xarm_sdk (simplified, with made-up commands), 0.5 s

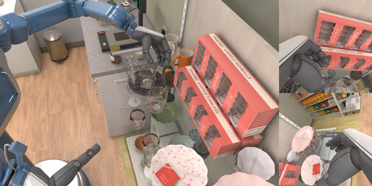R 663 -301 285, 64 62 -45, 47 -79 -40, 136, tips 21 -15 175, 30 148 177, 6 149 178, -18 150 173, -40 147 146. L 794 279 189, 33 -66 -68, -84 -53 11, 42, tips 22 -34 176, 30 -96 178, 6 -97 178, -18 -97 172, -39 -100 155. Camera 777 -517 874, -7 66 -75, 100 9 -1
right.set_servo_cartesian([663.4, -301.3, 285.1, -138.6, -52.7, -4.1])
right.set_gripper_position(850)
right.move_thumb(21.2, -15.5, 175.3)
right.move_index(29.9, 148.4, 177.0)
right.move_middle(5.6, 149.1, 178.0)
right.move_ring(-17.8, 149.7, 172.7)
right.move_little(-39.9, 147.0, 145.9)
left.set_servo_cartesian([794.1, 278.8, 189.3, 170.9, -46.7, -50.9])
left.set_gripper_position(261)
left.move_thumb(21.6, -33.7, 176.3)
left.move_index(29.5, -96.5, 177.7)
left.move_middle(5.9, -97.2, 178.1)
left.move_ring(-17.6, -97.2, 172.2)
left.move_little(-38.7, -99.7, 155.2)

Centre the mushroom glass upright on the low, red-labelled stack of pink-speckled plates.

right.set_servo_cartesian([662.1, -301.7, 285.9, -138.6, -52.9, -4.1])
left.set_servo_cartesian([822.6, 222.9, 165.1, 173.1, -48.1, -64.4])
left.set_gripper_position(253)
left.move_thumb(21.6, -35.6, 176.3)
left.move_index(29.5, -96.6, 177.7)
left.move_middle(6.0, -97.4, 178.0)
left.move_ring(-17.6, -97.9, 172.1)
left.move_little(-38.8, -100.1, 155.2)
